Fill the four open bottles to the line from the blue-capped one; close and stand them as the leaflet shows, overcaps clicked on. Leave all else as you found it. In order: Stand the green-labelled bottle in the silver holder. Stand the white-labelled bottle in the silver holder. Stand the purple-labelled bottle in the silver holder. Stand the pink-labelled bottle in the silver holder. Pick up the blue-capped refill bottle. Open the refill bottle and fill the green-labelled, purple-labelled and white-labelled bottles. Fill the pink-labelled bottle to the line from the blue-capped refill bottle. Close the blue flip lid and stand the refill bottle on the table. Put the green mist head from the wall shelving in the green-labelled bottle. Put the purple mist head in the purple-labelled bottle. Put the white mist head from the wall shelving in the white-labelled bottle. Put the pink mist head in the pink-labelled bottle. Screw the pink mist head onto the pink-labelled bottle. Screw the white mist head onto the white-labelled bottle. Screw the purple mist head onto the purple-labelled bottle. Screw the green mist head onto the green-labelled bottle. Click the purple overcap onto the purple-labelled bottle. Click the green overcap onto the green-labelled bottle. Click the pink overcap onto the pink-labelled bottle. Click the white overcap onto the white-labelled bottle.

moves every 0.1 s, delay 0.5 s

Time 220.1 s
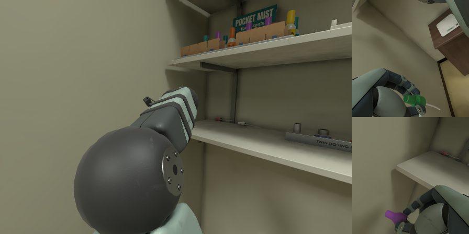C510 R485546387455586525556505583008t513524604i513551606m505538553r492536547e488518283 L442603249500600500474500403014t513476604i520449605m505449605r492464547e413550161 E430510

R477552467478484505500
R477548462478484505500
R477543457478484506500e501510525
R478537454478484508500e501511525
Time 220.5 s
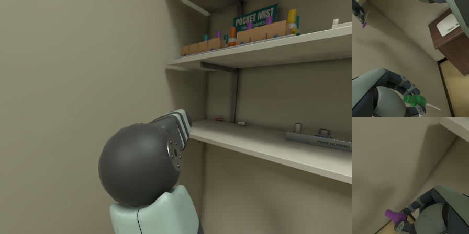C510 R474575380452587486538535586008t514524604i513551606m505538553r492536547e489520295 L442603249500600500474500403014t513476604i520449605m505449605r492464547e414550161 E430510

R481529454480484508500
R483523453481484509500
R484517451480484510500
R485511450480485511500
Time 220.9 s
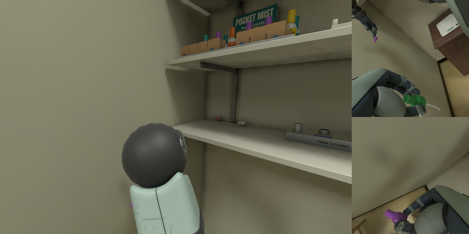C510 R465595366454575452518560578008t514524604i513551606m505538553r492536547e491522303 L442603249500600500474500403014t513476604i520449605m505449605r492464547e413550161 E430510

R488505449481485512500
R489501449481485514500
R492495453481485514500 Lt503482494
R494491456482486514500
